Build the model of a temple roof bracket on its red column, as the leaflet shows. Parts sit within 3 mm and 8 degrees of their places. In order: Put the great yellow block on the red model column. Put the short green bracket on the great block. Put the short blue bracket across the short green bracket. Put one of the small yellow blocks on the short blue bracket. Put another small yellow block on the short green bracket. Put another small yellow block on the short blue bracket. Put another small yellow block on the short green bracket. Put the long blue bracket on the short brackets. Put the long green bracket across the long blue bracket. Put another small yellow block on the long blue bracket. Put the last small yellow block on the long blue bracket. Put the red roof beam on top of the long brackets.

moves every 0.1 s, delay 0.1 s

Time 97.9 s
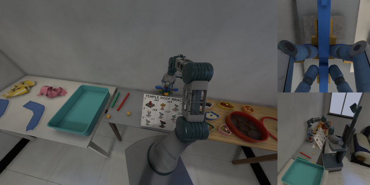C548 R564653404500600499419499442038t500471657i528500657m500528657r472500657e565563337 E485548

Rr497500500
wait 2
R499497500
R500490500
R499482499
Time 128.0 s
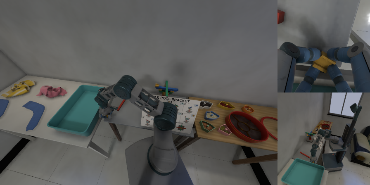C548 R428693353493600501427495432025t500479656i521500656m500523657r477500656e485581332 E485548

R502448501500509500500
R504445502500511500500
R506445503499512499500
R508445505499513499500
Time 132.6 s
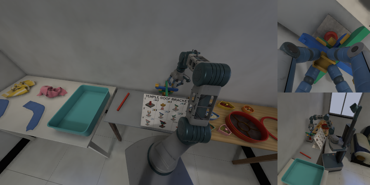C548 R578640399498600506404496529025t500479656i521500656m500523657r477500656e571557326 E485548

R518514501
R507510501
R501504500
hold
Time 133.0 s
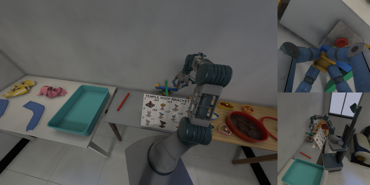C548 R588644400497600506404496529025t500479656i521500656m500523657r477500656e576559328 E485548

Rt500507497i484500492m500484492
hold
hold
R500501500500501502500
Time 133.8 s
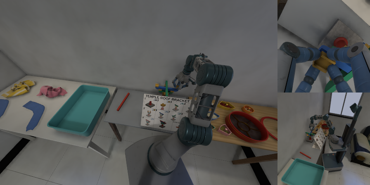C548 R588645400494600506405493530025t500479656i521500656m500523656r477500656e577560328 E485548

R500506500
R500506501
R500504502500498500500
R500503501
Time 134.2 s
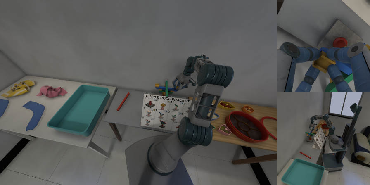C548 R588648400492600506405491531025t500479656i521500656m500523656r477500656e578561329 E485548

hold
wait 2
Rt500504498i492500496m500492496r507500497
Rt500501500i500500501m500501500r500500499
Rt500498500i502500500m500502500r498500500
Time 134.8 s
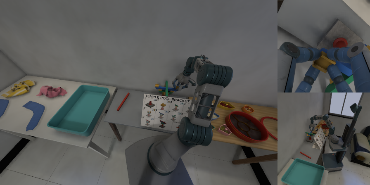C548 R588648400492600506405491529025t500479656i521500656m500523656r477500656e578561329 E485548

Rt500496500i504500500m500504500r496500500
Rt500492500i508500499m500506500r493500500
Rt500492501i509500500m500507500r493500501
Ri506500501m500505501r495500501
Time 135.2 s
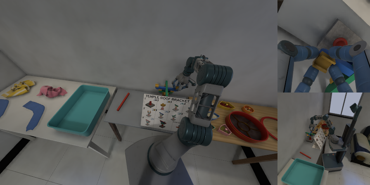C548 R588648400492600506405491529036t500473656i527500656m500528657r472500656e578561329 E485548

Rt500497501i503500501r498500501
hold
hold
R500497500
R500491500
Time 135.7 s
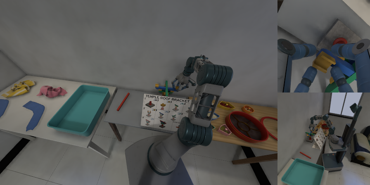C548 R588648400492600506405491529044t500469657i532500657m500532658r468500657e578561329 E485548

R498483500
R495477500
R484478500500501500500
R468485500499503500500
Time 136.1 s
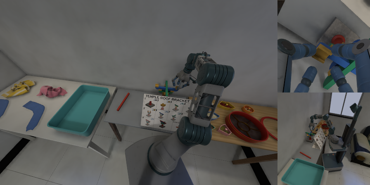C548 R586641400492599507405491529044t500468657i532500657m500532658r468500657e577559328 E485548

R454492500499505500500
R448498501498507499500e479496499
R446500501498507499500
R446501500498507499500
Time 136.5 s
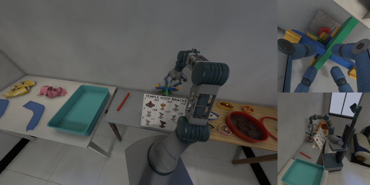C548 R567638400494600505408492537044t500468657i532500657m500532658r468500657e570557326 E485548

R445502500498508499500
R445502500498508499500
R446502501498508499500
R446502501498509499500
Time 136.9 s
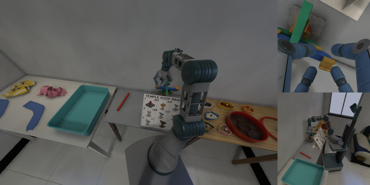C548 R544638399496600503412495548044t500468657i532500657m500532658r468500657e559555328 E485548

R446503500498509498500
R446502500498509498500
R445502500499509499500
R446502501499509499500
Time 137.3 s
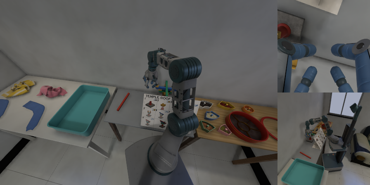C548 R521639399499600501420499560044t500468657i532500657m500532658r468500657e547556332 E485548

R446502500499509499500
R446502500500509500500e472508512
R446502500500509500500
R447502500500509501500
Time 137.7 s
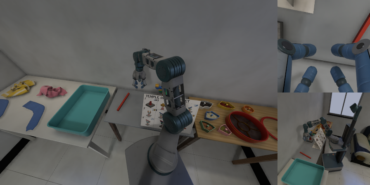C548 R498640399500600500429500570044t500468657i532500657m500532658r468500657e534558337 E485548

R445504501500509501500
R447506501500509500500
R452514500500509500500
R458527500501509501500
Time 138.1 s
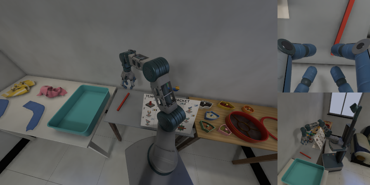C548 R475643399501600499439501579044t500468657i532500657m500532658r468500657e520562342 E485548

R466539500501509501500
R476546500501508500500
R483550500500507500500
R489552500500507501500e487522512
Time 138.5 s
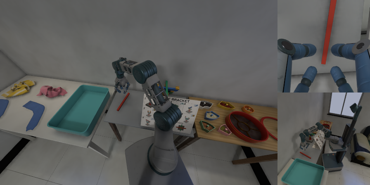C548 R462660398501600500450501586044t500468657i532500657m500532658r468500657e508569347 E485548

R494553501501507501500e490524511
R497552501501507501500e492524510
R499545500501505501500
R500534500501503501500
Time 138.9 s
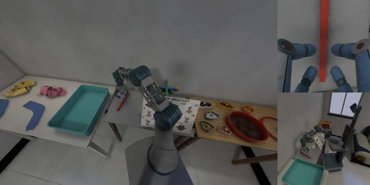C548 R459681398500600500459501591044t500468657i532500657m500532658r468500657e501579352 E485548

R501521500
R501510500500501500500
R501503500
hold
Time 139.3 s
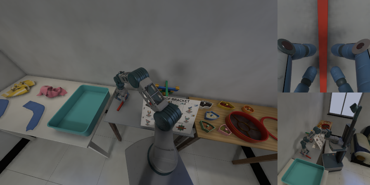C548 R459689398500600500461500592044t500468657i532500657m500532658r468500657e499584354 E485548

hold
hold
hold
R501500500
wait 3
R500503499
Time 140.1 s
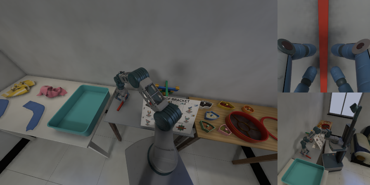C548 R459689398500600500461500592044t500468657i532500657m500532658r468500657e500584354 E485548

R500508499500499500500
R500513499
R500515499
R500515499
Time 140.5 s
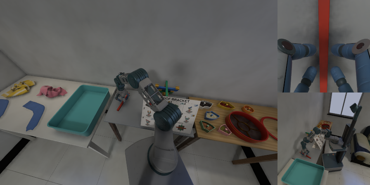C548 R459693398500600500460500592044t500468657i532500657m500532658r468500657e499586355 E485548

R500512500
R500507500
R500503500
hold
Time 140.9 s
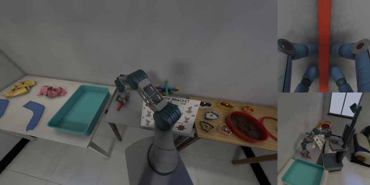C548 R459698398500600500460500592044t500468657i532500657m500532658r468500657e498589356 E485548

hold
Rt500505500i494500500m500494500r506500500
Rt500511500i488500500m500488500r512500500
Rt500512500i488500500m500488500r512500500
Rt500502499i496500498m500496498r504500498
